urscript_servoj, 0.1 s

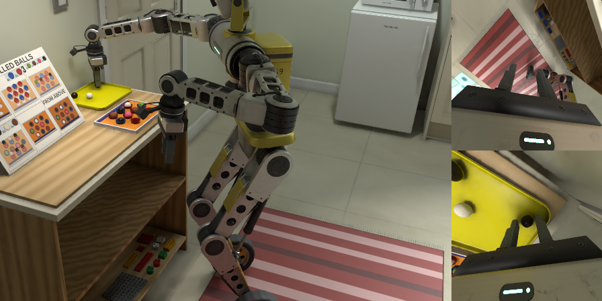R joints 83 57 -97 48 96 -78 -17, 502 -528 42, 0 0 -100, 13 -99 0, 34. L joints 85 88 -78 129 -90 91 -136, 330 349 154, 10 1 -99, 6 -100 0, 42. Torso joints 379. Base. Camera 497 1597 851, -23 -85 -48, -97 24 4
servoj([1.4482, 0.9950, -1.6896, 0.8347, 1.6706, -1.3600, -0.2935]) # right
rq_move(176) # right
servoj([1.4780, 1.5430, -1.3632, 2.2497, -1.5726, 1.5897, -2.3810]) # left
rq_move(157) # left
set_torso([0.379])
set_base([0.000, 0.000, 0.0000])

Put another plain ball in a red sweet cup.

rq_move(206) # right
set_base([0.000, 0.000, -0.0003])
